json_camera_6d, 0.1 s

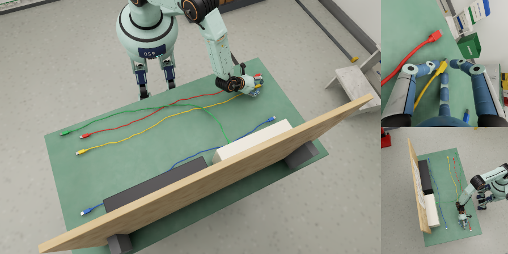R 342 -212 1214, 73 -7 68, 63 45 -64, 25, tips 0 -20 146, 18 11 147, -18 11 146. Base. Camera 1018, 4 -42 -91
{"arm": {"position": [0.342, -0.212, 1.214], "rotation": [0.263, -0.889, -0.375, 0.625, 0.453, -0.636], "gripper": 0.025, "thumb": [0.000, -0.020, 0.146], "index": [0.018, 0.011, 0.147], "middle": [-0.018, 0.011, 0.146]}, "base": [0.000, 0.000, 0.000]}

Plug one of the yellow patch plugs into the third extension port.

{"arm": {"position": [0.342, -0.212, 1.215], "rotation": [0.264, -0.889, -0.373, 0.625, 0.452, -0.636], "gripper": 0.023, "thumb": [0.000, -0.018, 0.147], "index": [0.016, 0.009, 0.147], "middle": [-0.016, 0.009, 0.146]}, "base": [0.000, 0.000, 0.000]}
